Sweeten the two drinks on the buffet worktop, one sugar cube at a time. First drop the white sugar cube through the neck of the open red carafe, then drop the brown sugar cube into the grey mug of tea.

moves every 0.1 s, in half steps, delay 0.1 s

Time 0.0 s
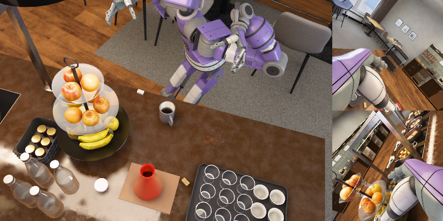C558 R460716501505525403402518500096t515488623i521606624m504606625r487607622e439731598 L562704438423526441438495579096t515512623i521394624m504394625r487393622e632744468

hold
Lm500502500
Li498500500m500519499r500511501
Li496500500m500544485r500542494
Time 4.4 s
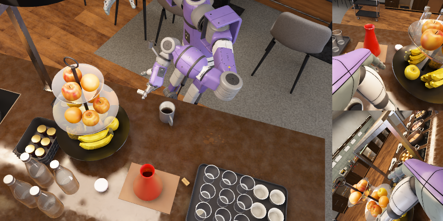C558 R460702501505525403402518500096t515488623i521606624m504606625r487607622e444724597 L484768450446583511494483598072t515512623i515394624m506456575r490460567e571732426

L478628598490536470500e391524513
L494612590489532474500e403522519
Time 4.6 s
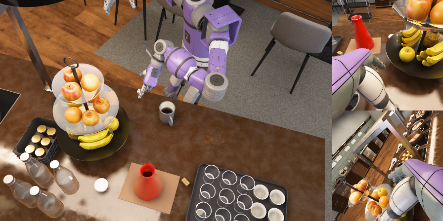C558 R460702501505526403402518500096t515488623i521606624m504606625r487607622e444724597 L481782460458589514505487599072t515512623i515394624m506456575r490460567e559734426

L504598581491530478500e415522524
L511586572490530482500e426520525
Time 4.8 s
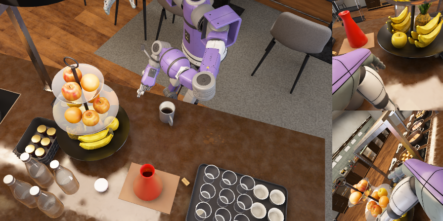C558 R460701501505525403402518500096t515488623i521606624m504606625r487607622e444724597 L481793469467593515515490598072t515512623i515394624m506456575r490460567e548737428

L513572559491526484500e439518525
L516558547492522488500e451514523
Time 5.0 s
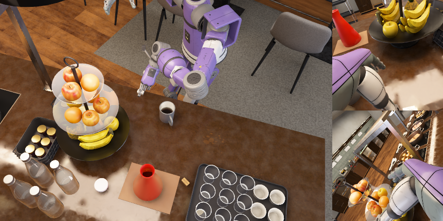C558 R460702501505525403402518500096t515488623i521606624m504606625r487607622e444724597 L483802476474596514524492597072t515512623i515394624m506456575r490460567e540739431

L514544537494518489500e462512519
L513532525496512493500e473510513
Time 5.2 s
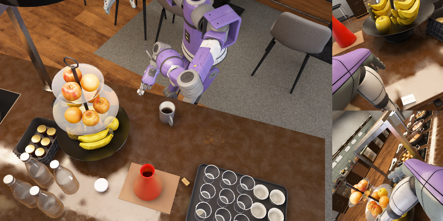C558 R460701501505525403402518500096t515488623i521606624m504606625r487607622e444724597 L484807481479597513531494595072t515512623i515394624m506456575r490460567e535740433

L506516513497506497500e485504507
L502506506
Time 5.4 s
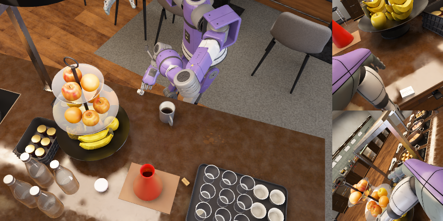C558 R460702501505525403402518500096t515488623i521606624m504606625r487607622e444724597 L485810483482598512534495594072t515512623i515394624m506456575r490460567e532742435

hold
hold
